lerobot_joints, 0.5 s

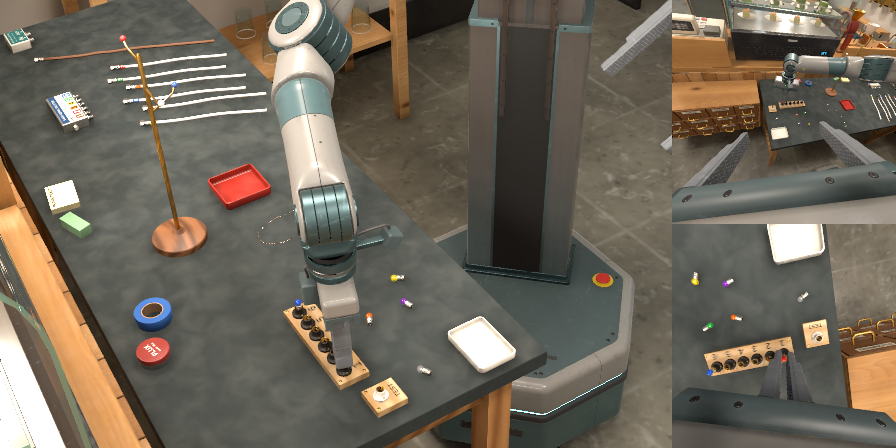R joints 67 7 -67 34 -118 81 89, 785 -149 846, -1 1 -100, 91 42 0, 10. L joints 52 44 -21 109 -90 89 2, 624 216 1206, 28 -68 -68, -77 -58 26, 128. Torso joints 817. Camera 1711 185 1898, -73 -26 -64, -27 96 -8
{"right_j1.pos": 66.8, "right_j2.pos": 7.2, "right_j3.pos": -67.3, "right_j4.pos": 33.9, "right_j5.pos": -118.1, "right_j6.pos": 81.1, "right_j7.pos": 89.3, "right_grip.pos": 8, "left_j1.pos": 51.7, "left_j2.pos": 44.4, "left_j3.pos": -21.4, "left_j4.pos": 109.4, "left_j5.pos": -89.6, "left_j6.pos": 89.3, "left_j7.pos": 1.9, "left_grip.pos": 100, "t1.pos": 817.5}

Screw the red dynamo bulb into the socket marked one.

{"right_j1.pos": 66.1, "right_j2.pos": 6.7, "right_j3.pos": -64.2, "right_j4.pos": 33.4, "right_j5.pos": -121.4, "right_j6.pos": 82.0, "right_j7.pos": 142.3, "right_grip.pos": 6, "left_j1.pos": 51.7, "left_j2.pos": 44.3, "left_j3.pos": -21.5, "left_j4.pos": 109.5, "left_j5.pos": -89.6, "left_j6.pos": 89.3, "left_j7.pos": 1.9, "left_grip.pos": 100, "t1.pos": 817.5}
